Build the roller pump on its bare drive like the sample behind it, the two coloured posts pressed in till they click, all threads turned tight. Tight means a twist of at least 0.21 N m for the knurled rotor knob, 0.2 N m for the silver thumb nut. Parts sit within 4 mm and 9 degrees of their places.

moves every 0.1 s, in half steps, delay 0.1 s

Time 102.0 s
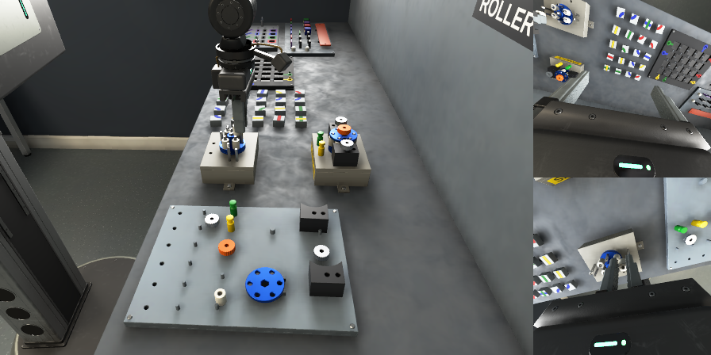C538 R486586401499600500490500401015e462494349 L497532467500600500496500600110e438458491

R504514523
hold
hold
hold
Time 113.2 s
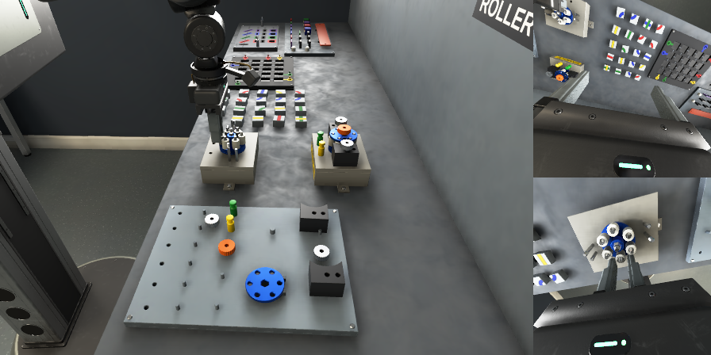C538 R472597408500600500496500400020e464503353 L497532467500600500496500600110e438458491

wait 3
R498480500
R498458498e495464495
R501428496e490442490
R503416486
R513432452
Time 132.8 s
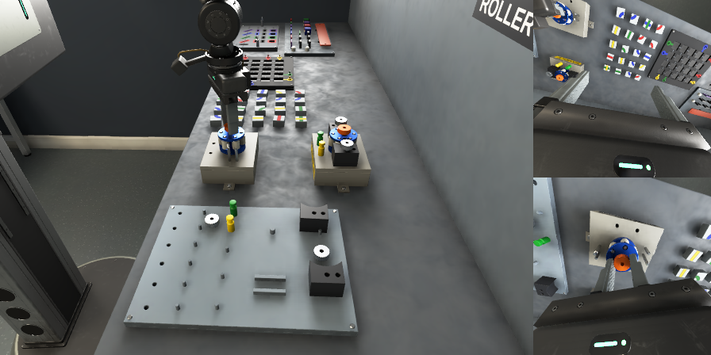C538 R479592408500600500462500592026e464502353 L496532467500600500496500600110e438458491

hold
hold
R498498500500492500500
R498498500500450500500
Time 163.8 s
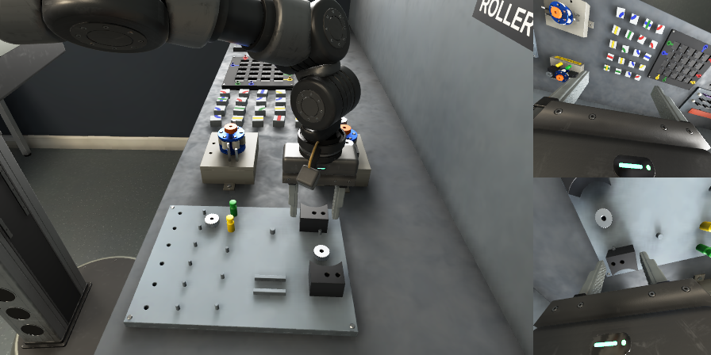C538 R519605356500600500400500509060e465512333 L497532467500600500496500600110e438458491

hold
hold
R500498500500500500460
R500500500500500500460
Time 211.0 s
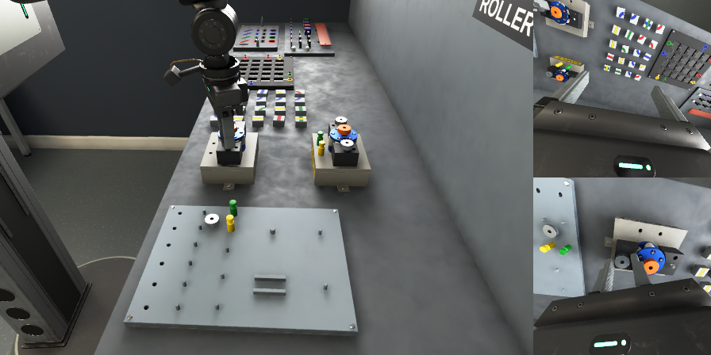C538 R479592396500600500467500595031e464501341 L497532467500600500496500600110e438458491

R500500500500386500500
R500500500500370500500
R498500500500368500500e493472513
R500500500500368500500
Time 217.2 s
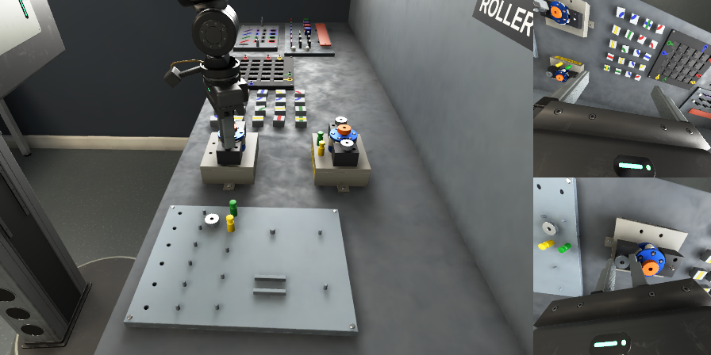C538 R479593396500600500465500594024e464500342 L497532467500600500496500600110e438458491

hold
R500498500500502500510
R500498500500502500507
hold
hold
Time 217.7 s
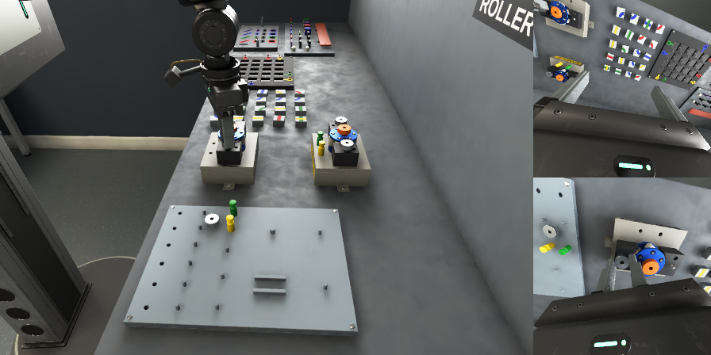C538 R479593396500600500467500594027e464501341 L497532467500600500496500600110e438458491

R500500500500500500500
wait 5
R498502500
hold
hold
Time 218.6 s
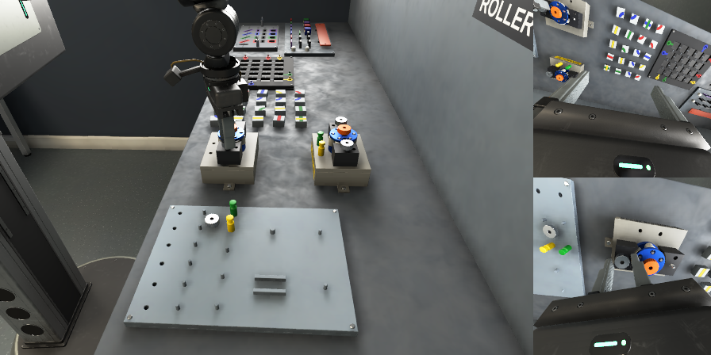C538 R479593396500600500467500595031e464501341 L497532467500600500496500600110e438458491

hold
R500482500500470500500
R499464494500438500500
R497460473500414500500e488450475
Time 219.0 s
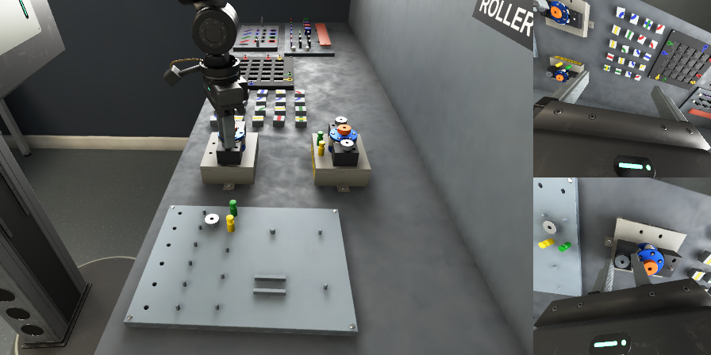C538 R479591396500600500456500590031e464500341 L497532467500600500496500600110e438458491

R493470450500404500505e488454457
R491484433500396500500e487462442
R489494429500392500500e487470440
R489500429500388500500e485474440
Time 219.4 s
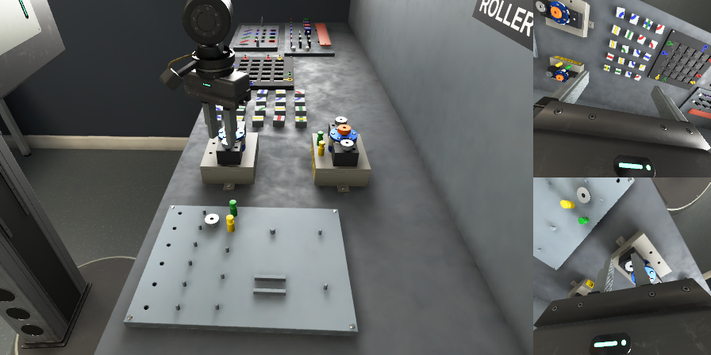C538 R477586386500600500410500544036e462491334 L496532467500600500496500600110e438458491

R491500431500386500500e485476442
R491504431500382500500e484482444
R491508431500384500500e484486448
R491516431500386500500e485494452
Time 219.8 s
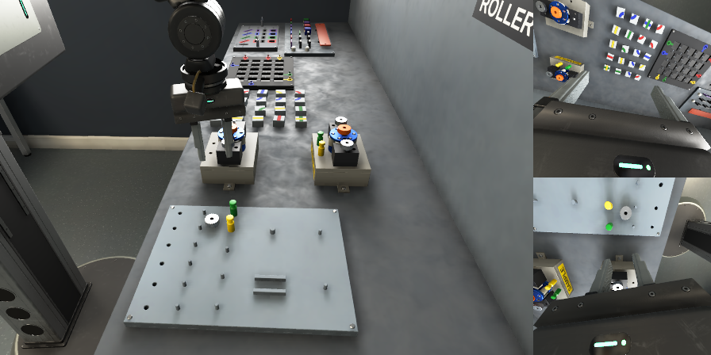C538 R476586373500600500405500469036e459487323 L497532467500600500496500600110e438458491

R491522433500388500500e486500455
R491532439500394500500e492516458
R493542450500398500500e498536457
R496556469500406500500e507550475
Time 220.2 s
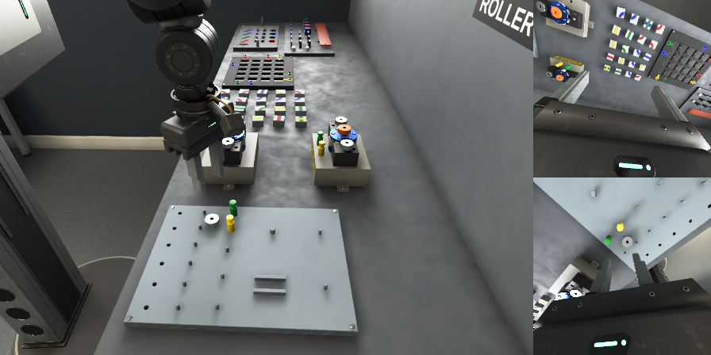C538 R474591360500600500451500413036e456487313 L497532467500600500496500600110e438458491

R499564485500418500500e513564486
R498560498498448500500e515560499
R500550502
R500530502500494498500
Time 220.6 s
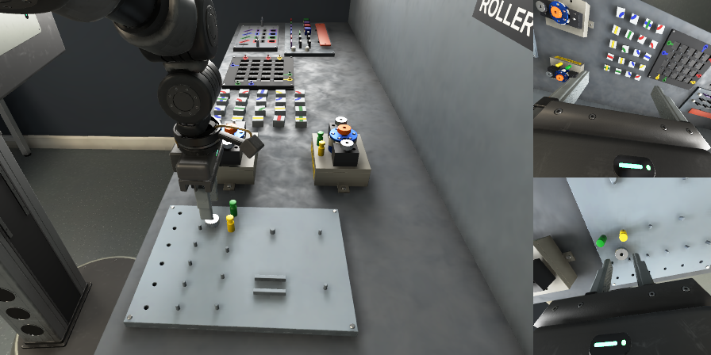C538 R474603357500600500495500400036e458497309 L497532467500600500496500600110e438458491

hold
hold
hold
hold
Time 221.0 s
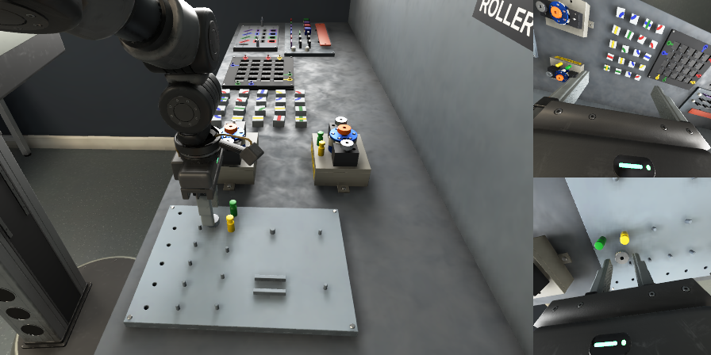C538 R473606357500600500496500400036e459501309 L496532467500600500496500600110e438458491

R502502500
R502508500
R500518500
R500526500
R500520500
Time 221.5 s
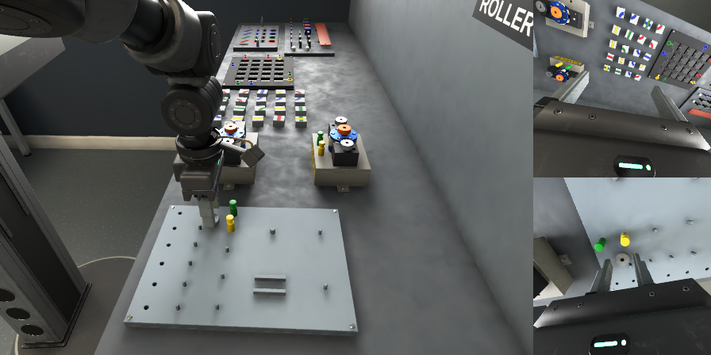C538 R474607357500600500496500400036e459502309 L497532467500600500496500600110e438458491

hold
hold
R498500500500500500464
hold
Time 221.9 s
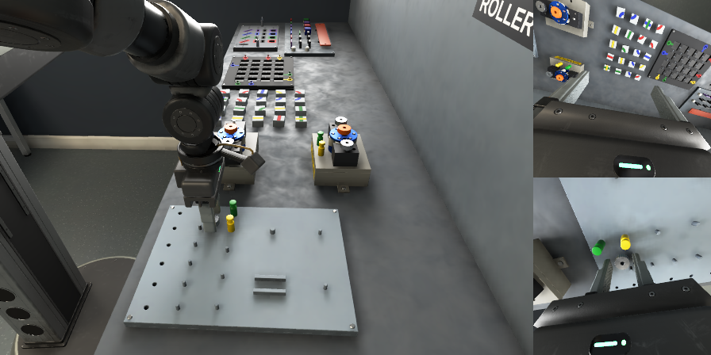C538 R474610357500600500496500400036e460504310 L497532467500600500496500600110e438458491

hold
hold
hold
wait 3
R502480502500472500500
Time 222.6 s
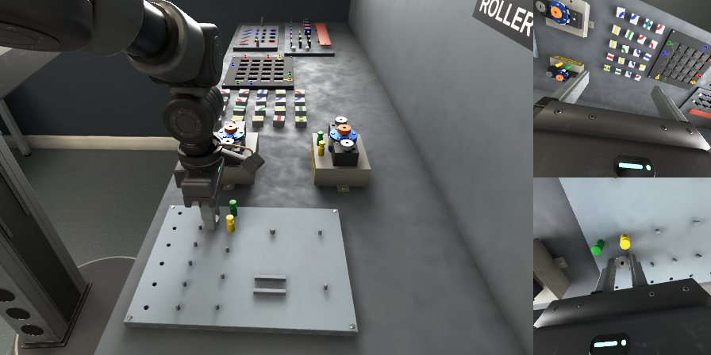C538 R474610357500600500496500400025e460504310 L497532467500600500496500600110e438458491

R500458508500442500500
R503434529500420500500
R504424552500414500500e499430549
R508424577500406500500
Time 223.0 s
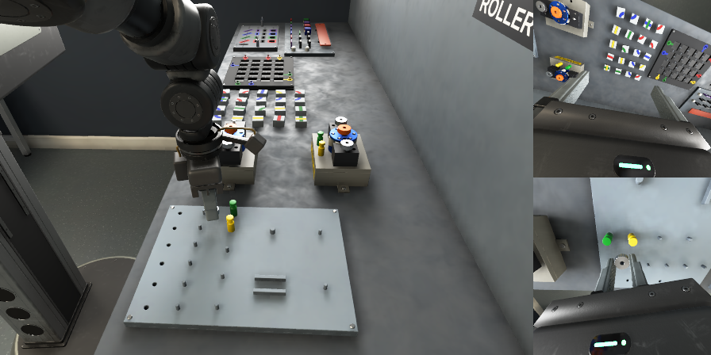C538 R474605358500600500521500402025e459498311 L497532467500600500496500600110e438458491

R508434593500402500500
R510446604500398500500
R511456610500394500500
R511468612500394500500e497466611
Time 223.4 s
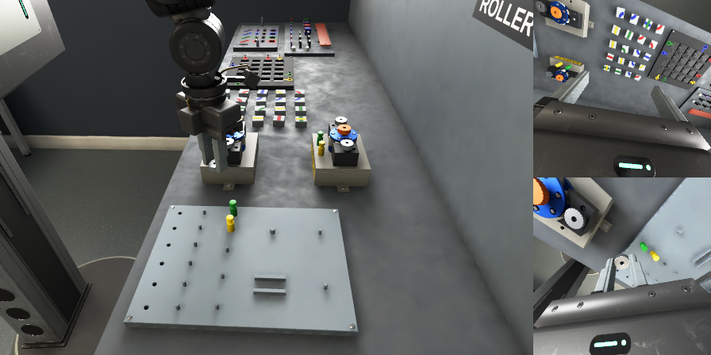C538 R476590376500600500581500441025e460486326 L497532467500600500496500600110e438458491

R511476614500394500500
R512482618500394500500
R512490618500396500500
R513504612500402498500
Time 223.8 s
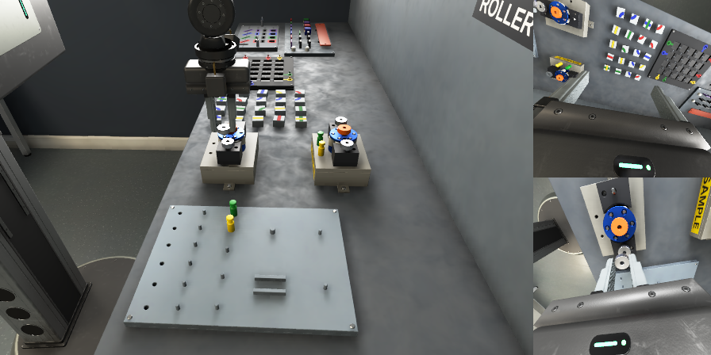C538 R478584399500600500600500509025e458481349 L497532467500600500496500600110e438458491

R511516602502406498500e492534592
R507526571502414500500e503550560
R505532540502424500500e508548530
R503524515500452500500e506530513
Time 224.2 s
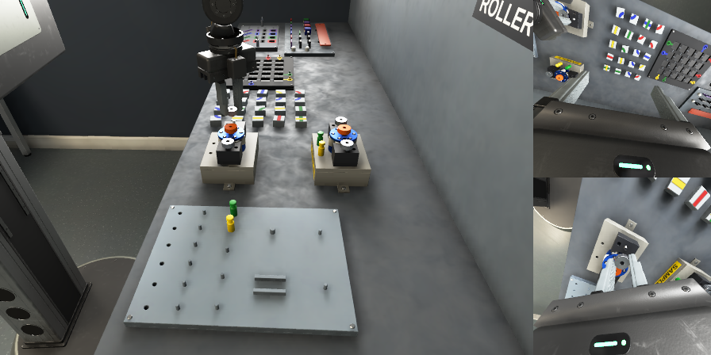C538 R479586417500600500579500561025e456486368 L496532467500600500496500600110e438458491

hold
R498500500
hold
hold
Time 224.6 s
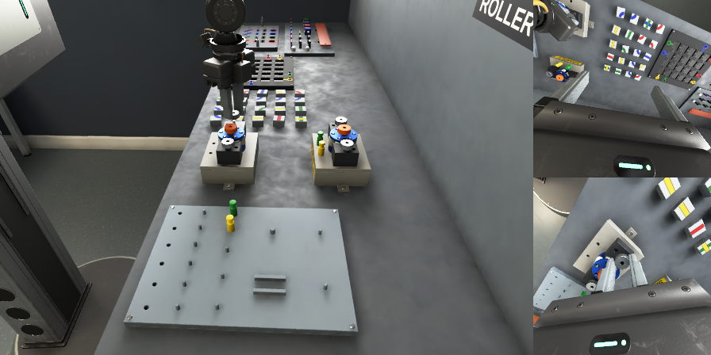C538 R480590420500600500559500581025e457490370 L497532467500600500496500600110e438458491

R500502498500484500500
R500506498500468500500
R498510498500460500500
R498512500500460500500
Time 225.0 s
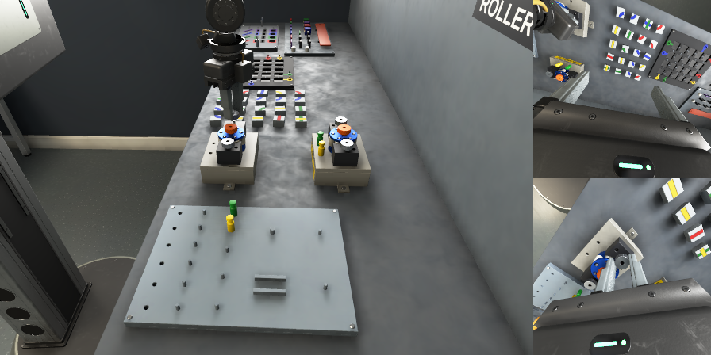C538 R480590420500600500554500584025e457490370 L497532467500600500496500600110e438458491

R498512500500460500500
R500512500500460500500
R500508498500474500500
hold
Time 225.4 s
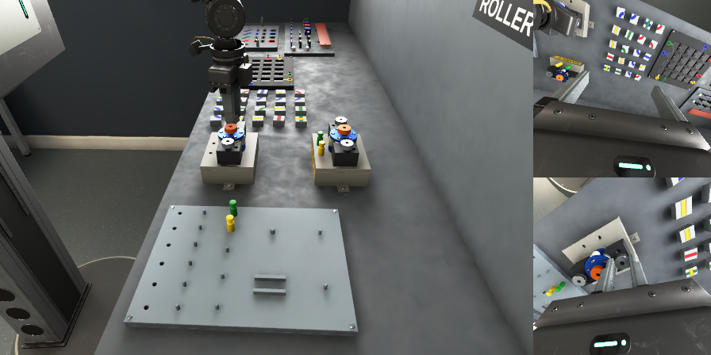C538 R480592420500600500526500597025e456489371 L497532467500600500496500600110e438458491

hold
hold
R500504498500546500500
R498504500500594500500
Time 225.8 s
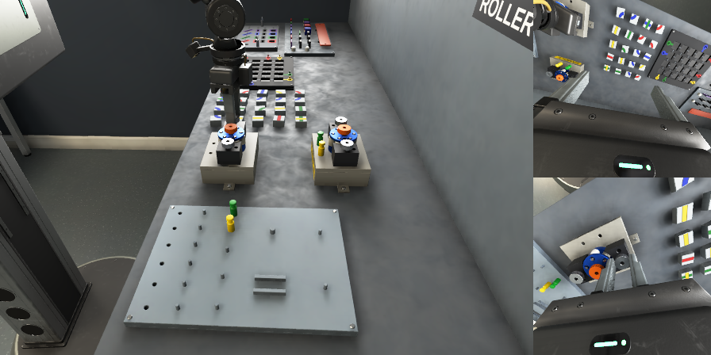C538 R480592420500600500522500598025e456489371 L496532467500600500496500600110e438458491

R498504498500626500500
R498504498500630500500
R498504498500632500500
R498504498500632500500
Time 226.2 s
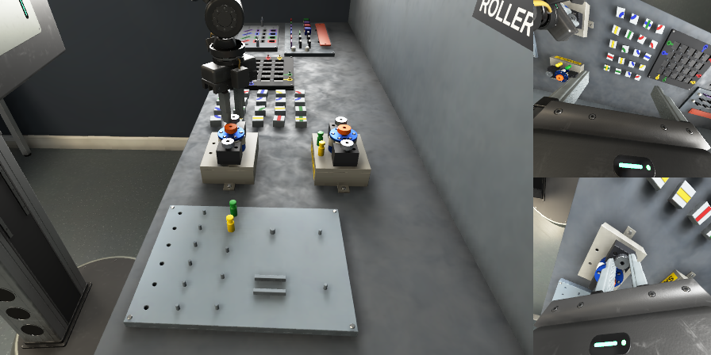C538 R480592420500600500573500569025e458494369 L497532467500600500496500600110e438458491

R498504498502632500500
R496504497502630500500
R496504497500630500500e507528493
R496504497500630502500e503514496
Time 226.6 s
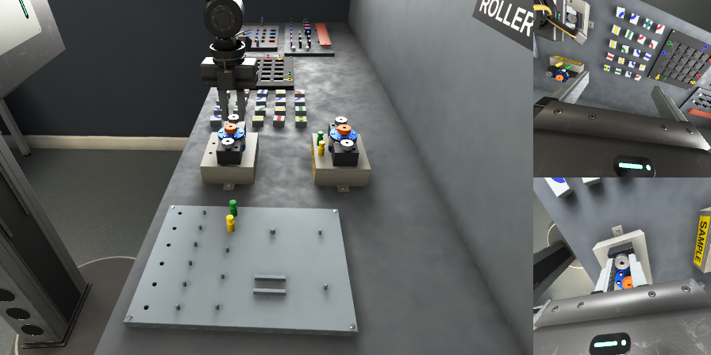C538 R480592420500600500598500478025e461501366 L497532467500600500496500600110e438458491

R496504499500630502500e499502504
R496504499500630502500e500502502
R496504499500630502500e500502502
R496504499500632502500e500502500
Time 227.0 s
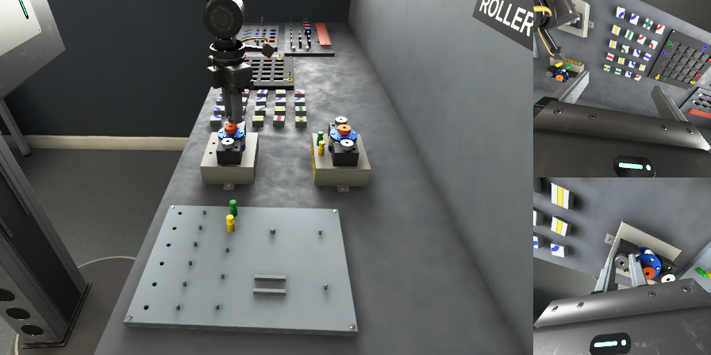C538 R480592420500600500547500412025e461502365 L497532467500600500496500600110e438458491

R496504499500630502500
R496504499500630502500e502508500
R496504499500630502500e500500500
R496502499500630500500e500500502
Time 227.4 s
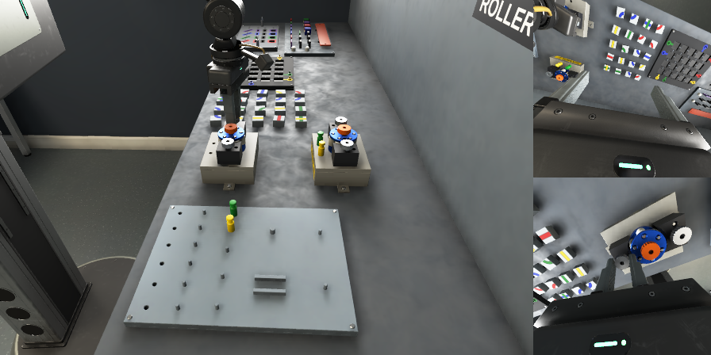C538 R480592420500600500462500407025e461503365 L497532467500600500496500600110e438458491

R496502501500632500500e500502502
R498502502500630502500e500502502
R498502502500630502500e500502502
R498502502500630500500e500502500
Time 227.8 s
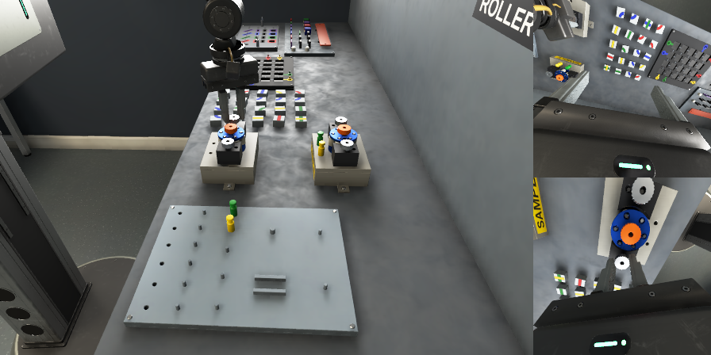C538 R480592420500600500405500468025e461502366 L497532467500600500496500600110e438458491

R498502500500630500500e500500498
R498502500502630500500e500498498
R498502500500630500500
R498502500500620500500
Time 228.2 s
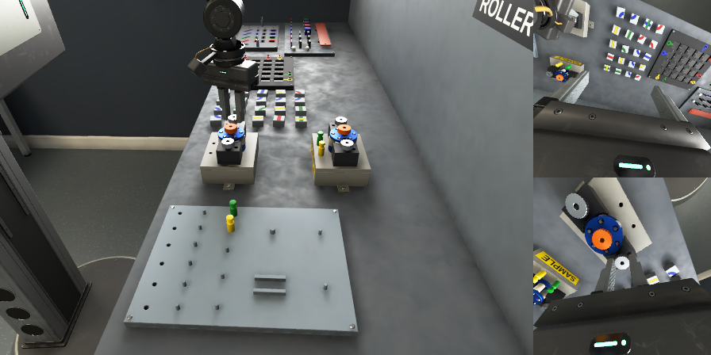C538 R480592420500600500415500552025e461502366 L497532467500600500496500600110e438458491

R498502500500582500500
R498502500500538500500
hold
hold
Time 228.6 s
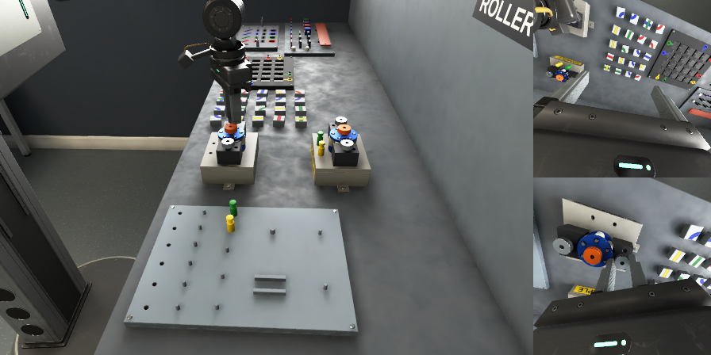C538 R480592420500600500456500590025e462505365 L497532467500600500496500600110e438458491

hold
R498502500500500500510
R498502500500500500506
hold
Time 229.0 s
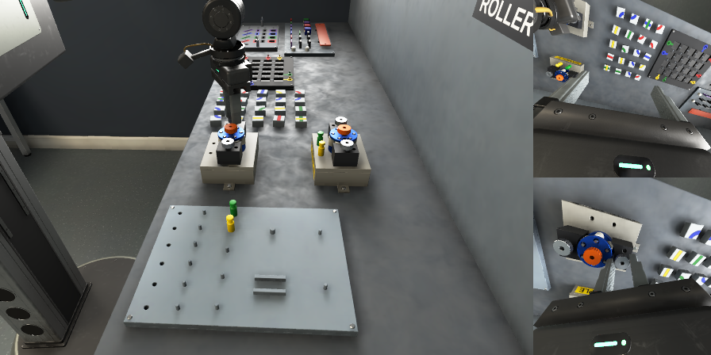C538 R480593420500600500457500590027e462505365 L497532467500600500496500600110e438458491

hold
R500500500500474500500
R500498500500426500500e495474503
R500498500500386500500
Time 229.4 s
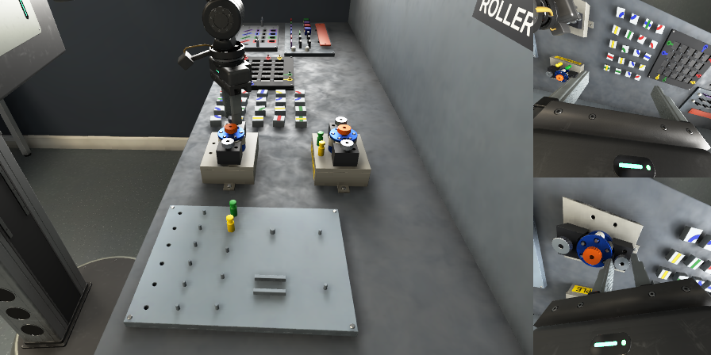C538 R480593420500600500447500585031e462505365 L497532467500600500496500600110e438458491

R500498500500372500500
R498500500500370500500
R500500500500368500500e489464512
R500500498500366500500
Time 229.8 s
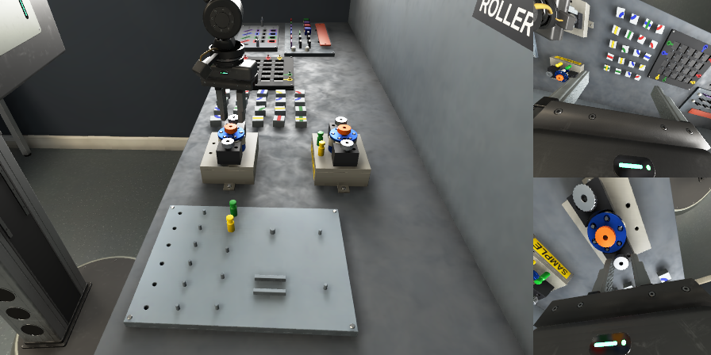C538 R480593420500600500401500516031e460499366 L496532467500600500496500600110e438458491

R500498500500370500500
R498500500500368500500
R500500500500368500500e495488507
R500500498500366500500e498496502
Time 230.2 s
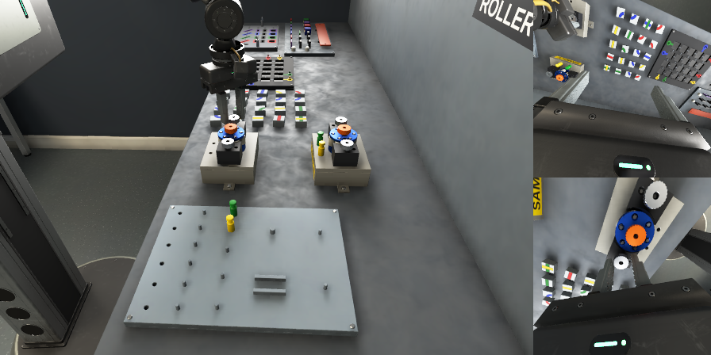C538 R480593420500600500425500433031e458493369 L496532467500600500496500600110e438458491

R500500500500368500500e500502498
R500498500500370500500e500502498
R500498500500368500500e500500500
R500500500500368500500e500500500
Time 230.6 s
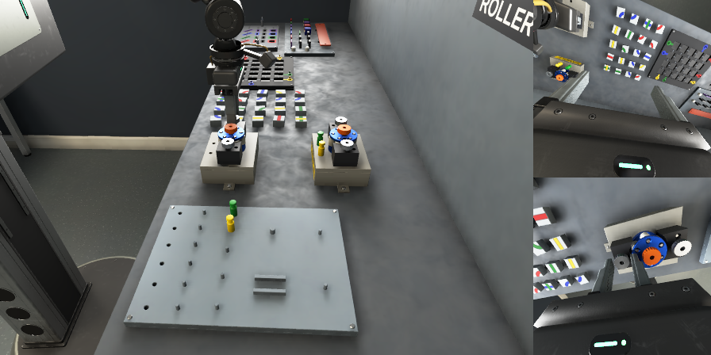C538 R480593420500600500505500400031e458493369 L497532467500600500496500600110e438458491

R500500500500368500500e500500500
R500500500500368500500e502504498
R500500500500368500500e500500498
R500500500500366500500e498494500
